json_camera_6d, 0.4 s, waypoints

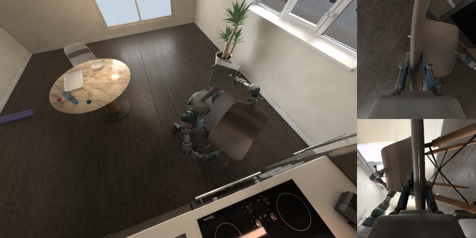R 543 370 1446, 90 -41 17, 6 49 87, 13. L 832 -116 1331, 22 83 52, -63 53 -57, 20. Base. Camera 1948, -4 -51 -86
{"right": {"position": [0.543, 0.370, 1.446], "rotation": [0.443, 0.771, -0.457, 0.055, 0.485, 0.873], "gripper": 0.013}, "left": {"position": [0.832, -0.116, 1.331], "rotation": [0.743, 0.206, -0.636, -0.633, 0.525, -0.569], "gripper": 0.020}, "base": [0.000, 0.000, 0.000]}

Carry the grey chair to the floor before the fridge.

{"right": {"position": [0.543, 0.367, 1.442], "rotation": [0.434, 0.777, -0.456, 0.038, 0.490, 0.871], "gripper": 0.000}, "left": {"position": [0.832, -0.122, 1.329], "rotation": [0.733, 0.205, -0.648, -0.632, 0.557, -0.539], "gripper": 0.000}, "base": [0.069, 0.112, 0.073]}
